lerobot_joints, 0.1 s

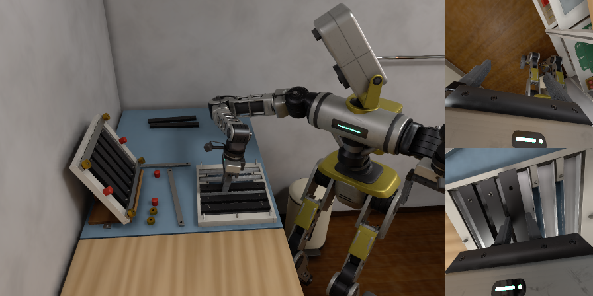R joints 59 65 -57 127 -110 103 99, 376 -287 41, 14 -14 -98, -70 -71 0, 29. L joints 125 75 -91 124 117 -112 50, 300 300 222, 0 0 -100, -7 -100 0, 110. Torso joints 325. Base. Camera 1129 361 818, -64 -56 -53, -66 75 0
{"right_j1.pos": 58.8, "right_j2.pos": 65.0, "right_j3.pos": -57.4, "right_j4.pos": 126.6, "right_j5.pos": -109.6, "right_j6.pos": 102.8, "right_j7.pos": 99.4, "right_grip.pos": 26, "left_j1.pos": 125.2, "left_j2.pos": 74.7, "left_j3.pos": -90.7, "left_j4.pos": 123.5, "left_j5.pos": 117.3, "left_j6.pos": -111.6, "left_j7.pos": 50.3, "left_grip.pos": 100, "t1.pos": 325.5, "forward.pos": 0.0, "left.pos": 0.0, "turn_left.pos": 0.0}

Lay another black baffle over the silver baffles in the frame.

{"right_j1.pos": 58.1, "right_j2.pos": 65.0, "right_j3.pos": -57.7, "right_j4.pos": 126.5, "right_j5.pos": -110.3, "right_j6.pos": 102.1, "right_j7.pos": 99.4, "right_grip.pos": 0, "left_j1.pos": 125.1, "left_j2.pos": 74.7, "left_j3.pos": -90.7, "left_j4.pos": 123.5, "left_j5.pos": 117.3, "left_j6.pos": -111.6, "left_j7.pos": 50.3, "left_grip.pos": 100, "t1.pos": 325.5, "forward.pos": 0.0, "left.pos": 0.0, "turn_left.pos": 0.0}
